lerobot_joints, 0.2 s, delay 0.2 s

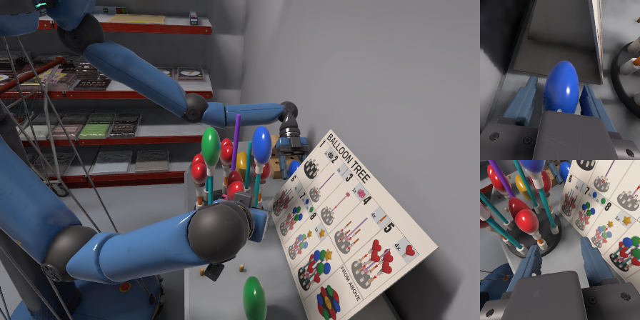R joints 8 33 93 62 -108 -59, 610 -103 209, 13 83 -55, 99 -15 0, 58. L joints 19 48 46 50 -92 -87, 716 249 84, 25 -73 -64, -95 -32 0, 63. Torso joints 618. Base. Camera 644 -562 622, -12 84 -53, 98 17 6
{"right_j1.pos": 8.2, "right_j2.pos": 32.7, "right_j3.pos": 93.1, "right_j4.pos": 61.7, "right_j5.pos": -108.2, "right_j6.pos": -58.8, "right_grip.pos": 61, "left_j1.pos": 18.5, "left_j2.pos": 47.7, "left_j3.pos": 46.0, "left_j4.pos": 50.0, "left_j5.pos": -92.2, "left_j6.pos": -87.1, "left_grip.pos": 67, "t1.pos": 617.5, "forward.pos": 0.0, "left.pos": 0.0, "turn_left.pos": 0.0}

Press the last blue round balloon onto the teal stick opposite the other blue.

{"right_j1.pos": 8.2, "right_j2.pos": 32.7, "right_j3.pos": 93.0, "right_j4.pos": 61.7, "right_j5.pos": -108.2, "right_j6.pos": -58.8, "right_grip.pos": 61, "left_j1.pos": 17.9, "left_j2.pos": 47.7, "left_j3.pos": 44.9, "left_j4.pos": 49.9, "left_j5.pos": -90.9, "left_j6.pos": -87.4, "left_grip.pos": 39, "t1.pos": 617.5, "forward.pos": -0.1, "left.pos": 0.0, "turn_left.pos": 0.0}
